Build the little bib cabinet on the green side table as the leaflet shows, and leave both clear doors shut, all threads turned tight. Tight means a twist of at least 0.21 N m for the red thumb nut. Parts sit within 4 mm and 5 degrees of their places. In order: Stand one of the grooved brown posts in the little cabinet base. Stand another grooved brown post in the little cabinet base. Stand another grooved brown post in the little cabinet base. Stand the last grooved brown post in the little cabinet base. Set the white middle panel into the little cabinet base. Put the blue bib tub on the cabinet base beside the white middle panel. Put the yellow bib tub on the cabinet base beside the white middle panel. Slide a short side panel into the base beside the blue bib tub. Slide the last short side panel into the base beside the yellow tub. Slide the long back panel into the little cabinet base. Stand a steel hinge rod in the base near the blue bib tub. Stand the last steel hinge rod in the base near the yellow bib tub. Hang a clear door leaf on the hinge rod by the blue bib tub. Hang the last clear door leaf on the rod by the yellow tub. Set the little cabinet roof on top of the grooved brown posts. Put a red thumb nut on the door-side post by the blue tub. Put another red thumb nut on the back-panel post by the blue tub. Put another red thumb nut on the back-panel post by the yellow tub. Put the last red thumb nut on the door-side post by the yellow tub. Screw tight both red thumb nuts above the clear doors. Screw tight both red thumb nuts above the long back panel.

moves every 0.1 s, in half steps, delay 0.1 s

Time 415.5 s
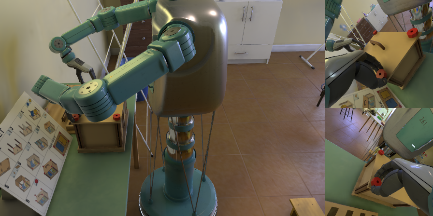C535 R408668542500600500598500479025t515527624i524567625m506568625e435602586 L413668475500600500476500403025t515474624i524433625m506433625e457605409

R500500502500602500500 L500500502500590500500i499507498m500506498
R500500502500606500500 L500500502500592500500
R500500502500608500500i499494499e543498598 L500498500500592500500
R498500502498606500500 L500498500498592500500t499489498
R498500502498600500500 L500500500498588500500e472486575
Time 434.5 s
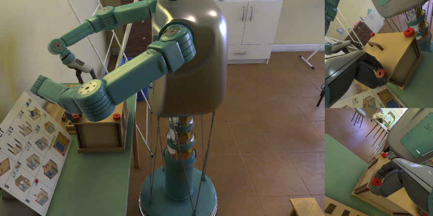C535 R409668542500600500599500487026t515527624i523567625m507567625e434601583 L413669475500600500464500407024t516473624i524433625m506433624e456606410

R500500502500596500500t501511498i500495499m499493498e523502589 L500498502498594500500t500489498i499507499m500506499
R500500500500596500500 L500500502498594500500t500488497
R500500500500598500500i499494499m500492498 L500500500500594500500
R500500502500598500500t501511497e541494589 L500500500500594500500
R500500502500598502500 L500500500498592502500e477484569
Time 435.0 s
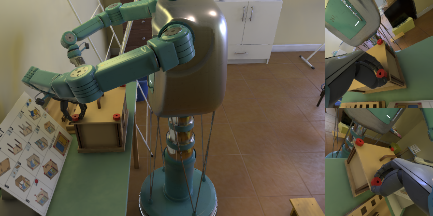C535 R409668542500600501553501415024t515527624i524566625m506567625e441602605 L413668475500600501406501465024t516473624i524434625m506434625e445605431

R500500502500594502500 L500498500498590502500
R500500502498588500500 L500500500498586500500
R498500502498568500500t501505499i500497499m500496499 L500500500500566500500t500494499i500503499m500502499
R500500500498538502500t500499500i500499500m500499500 L500498500500536500500t500499500i500499500m500501500
R500500500500514502500i500501500m500501500 Lt500501500m500499500
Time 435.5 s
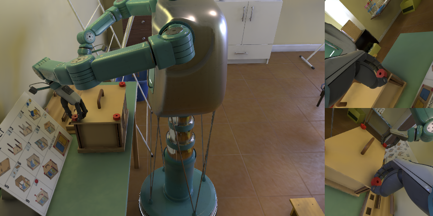C535 R409668542500600500481500402026t515527624i524567625m507567626e450598621 L413668475501600500407500536025t516474624i524433625m506434625e441602444

Rt500499500i500502500m500502500 L500500500500502502500t500501500i500498500m500498500
R500500502502482500500t500498500i500503500m500502500 L500500502500482502500t500502500i500498500m500497500
R500500502502448500500t500497500i500503500m500503500 L500500500500448500500t500503500i500497500m500497500e502502484
R500502500500422500500t500494500i499507500m500507499 L500502498500422500500t499506500i500494500m500494500
R498500498498410498500i499506500 L498502498500410500500
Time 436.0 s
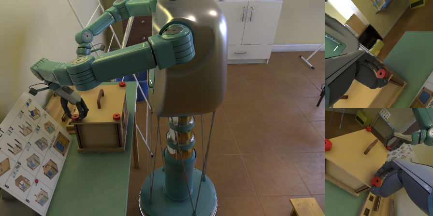C535 R409668542500600501504501400032t514524624i524571626m507571626e449599619 L413668475500600500401500513031t516477625i524430626m506430625e442602443

R500500498500406500500i500503500m500504500e458512429 L500500500500408500500
R500498498500406500500m499500500 L500500500500406500500e524508427
R500500500500406500500t501499500m500499500 L500500500500406500500
R500500500500406500500m500499500 L500498498502406500500
R500500500502404502500 L500500498502406500500t499497500i500501500m500501500e546504414
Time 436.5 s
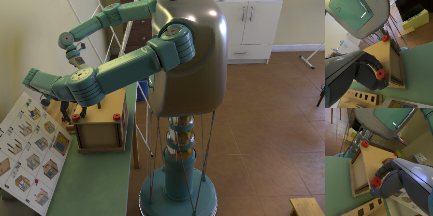C535 R409668542501600499583499444041t515519624i524575626m507575625e438602596 L413668475500600499431499428040t516481625i524425626m506426625e449605422

R500500500502404502500t500504500i500497500m500498500 L500500498502406500500t500492499i499503499m500503499
R498500500502420500500t500501500i500498500m500499500e485488429 L502500500502420500500t500497500i500501500m500501500
R498500500502456500500t500502500m500498500 L500500500502456500500t500501500i500501500m500501500
Rt500507499i500496499m500496499 L500500502
Rt499500500i500499500m500499500
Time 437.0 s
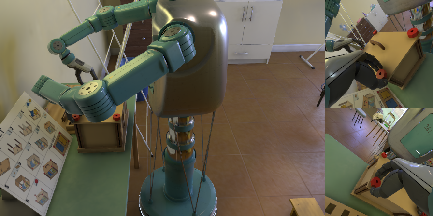C535 R409668542500600500600500495035t515523624i524572625m507572625e434601582 L413668475500600500478500402036t515478624i524427625m506427625e458605408

Rt500499500
Rt500501501i500497501m500497501 Lt500496500i500504500m500504500
R500502500500504500500i500495500m500495500 L500500498500504500500t500495500i500505500m500505500
Rt500504500i500494500m500495500 L500500500498506500500i500505500m500505500
R500500502500504500500t500501500i500498500m500499500 Lt500496500i500505500m500505500
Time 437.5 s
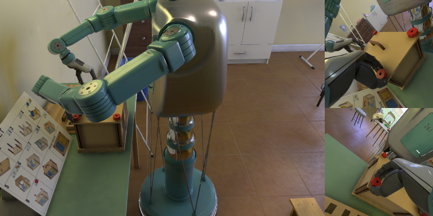C535 R409668542500600500600500494029t515525625i524568626m507569625e434601582 L413668475500600500476500403029t515475624i524431625m506431625e457605409

Rt500505499i500497499m500498499 Lt500498500i500501500m500501500
R500500500t501510497i499495498m500496498 Lt500493498i499502499m500502499
R500500500500516500500t501513497i499494498m500494498 L500502500500514500500t501488497i499504499m500504498
R500500500500558500500t501511497 L500502500500548500500t501488497
R500500500500596500500t501511497i499494499m499493498e519504586 L500500502500578500500t500488497i499507498m500506498
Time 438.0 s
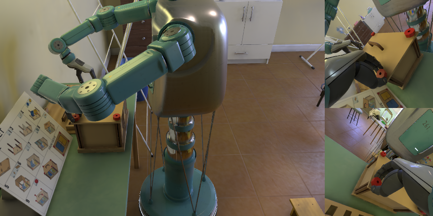C535 R409668542500600500599500483025t515527624i524566625m507568625e434601584 L413668475500600500467500405025t516473624i523433625m506433625e456605410

R500500502500612500500 L500500502500590500500e451494577
R500500502500614500500 L500500502500590500500
R500500500500616500500 L500500500500590500500
R500500502498612500500e546490592 L500500500498588500500
R498500502498600502500 L500500500498582500500
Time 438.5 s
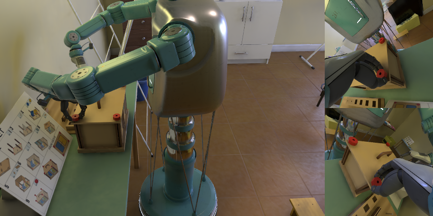C535 R409669542501600501529501404024t515528624i524566625m506567625e445601613 L413668475500600500406500465024t516473624i523433625m506434625e445604433

R498500502500590502500 L500500500498574500500
R500498500500564500500 L500500500500576500500e486484548
R500498500498528500500t501510498m500494498 L500500500500584500500t499489497i500505499
R498500500498508502500t500504499i500497499m500497499 L500498502500566500500t500495499i500502500m500502500
R500500500500506502500t500500499i500501500m500501500 L500498502498534500500t500501500i500499500m500499500
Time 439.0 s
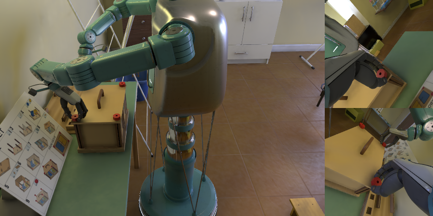C535 R409669542501600500483500401024t515528624i524566625m506567625e450597621 L413668475500600500404500528024t516473624i524433625m506434625e442602443

Rt500499500 L500500500
Rt500499500i500502500m500502500 Lt499502500i500499500m500498500
R498500502502474500500t500498500i500503500m500502500e496516489 L500500500500474500500t500502500i500498500m500498500
R498500502502438500500t500497500i500504500m500504500 L500500500500438500500t500504500i500496500m500496500
R500500500500416498500t500494500i499507500m500505500 L500502500500416500500t499505500i500494500m500494500
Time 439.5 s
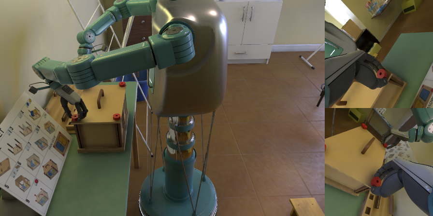C535 R409668542500600501494501400030t515525624i524570626m506570625e450598620 L413668475500600499403500524030t516476624i524431625m506431625e441602444

R500500498498408498500 L500502498500408502500t499505500i500496500e513508439
R500500498498406500500i500503500 L500500498502406502500
R502500498500404500500 L500498498502406500500i500499500
R502500498502404500500i500499500m501500500 L500498500502406498500
R500500500502406500500t500500501e466492410 L500500500500406500500t500499500e539504417
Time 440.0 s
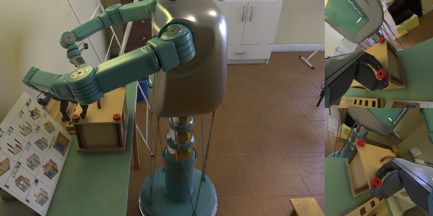C535 R409668542501600500577499436040t515520624i524575626m506575625e439604599 L413668475500600500423500437040t515481624i524426625m506426625e448606425

R500500500502406502500t500502501i500499500m500499500 L500500500500406500500t500497500i500501500m500501500
R498500502502406502500t501506499i500497499m500497499 L500500500502406500500t500493499i500503499m500503499
R500500502502430500500t500502500i500498500m500498500 L502500500502430500500t500499500i500501500m500501500
R500500500502466500500t501506499i500496500m500496500 L502498500502466500500t500495499i500503500m500503499
Rt500500501i500500501m500500501 L500500502t500502501i500500501m500500501
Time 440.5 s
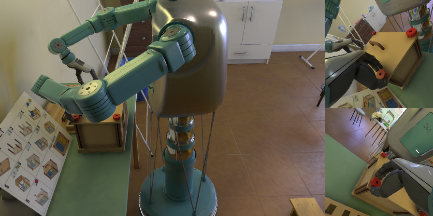C535 R409668542501600500600499495035t515523624i524573625m506572625e435602583 L413668475500600500477500403035t515477624i524427625m506427625e457606409

Rt500498500 Lt500498500i500501500m500501500
Ri500501500m500501500 Lt500503500i500499500m500499500
Lt500502500
R498500502500508500500t500499500
R496502501500520500500i500499500m500499500
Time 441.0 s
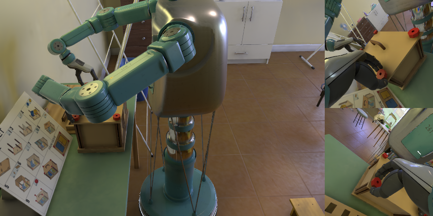C535 R409668542500600500600500495036t515522624i524572626m506572625e435602583 L413668475500600500479500402036t515478624i524427625m506427625e458606408

R498502502500522500500t500505500i500494500m500495500 L500500500500502500500t500496500i500504500m500504500
R500500500500514500500t500505500e500494510 L500500500500506500500
R500500500500506500500i500494500m500495500 Lt500496500i500505500
R498500500t500504500m500501500 Lt500496500i500504500m500504500
Rt500501500m500498499 Lt500501500i500504500
